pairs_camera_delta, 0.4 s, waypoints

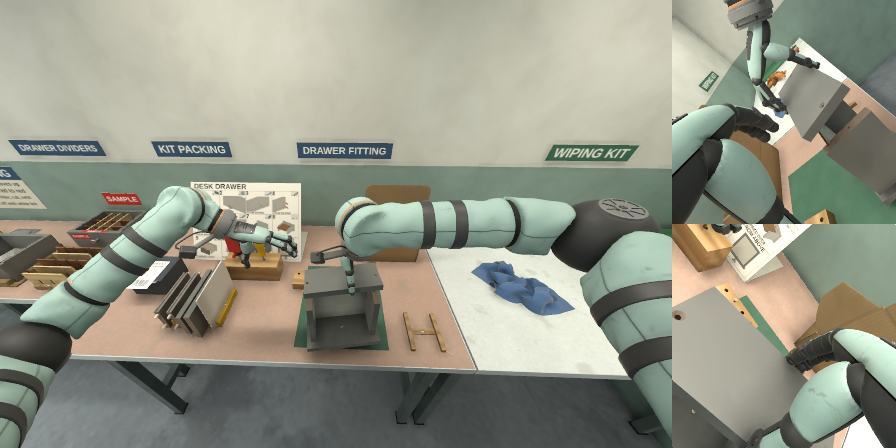R 29 119 509, 4 90 44, -9 -44 89, 74, tips 12 -3 105, 17 83 106, 4 84 105. L -151 84 521, 25 77 59, -96 26 7, 81, tips 12 18 99, 18 -97 99, 4 -97 101. Base. Camera 632, 0 -81 -59

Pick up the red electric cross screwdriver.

R: position x=+0 y=+19 z=+15 rotation rx=-0.6 ry=-0.8 rz=+1.2 grip=-15 thumb thumb_x=+2 thumb_y=+51 thumb_z=-7 index index_x=-1 index_y=-33 index_z=-1 middle middle_x=+0 middle_y=-21 middle_z=-1 | L: position x=+0 y=+0 z=+0 grip=-1 thumb thumb_x=+1 thumb_y=+1 thumb_z=+0 index index_x=+0 index_y=-1 index_z=-1 middle middle_x=+0 middle_y=+0 middle_z=+0 | base forward=+0 left=+0 turn_left=+0.0
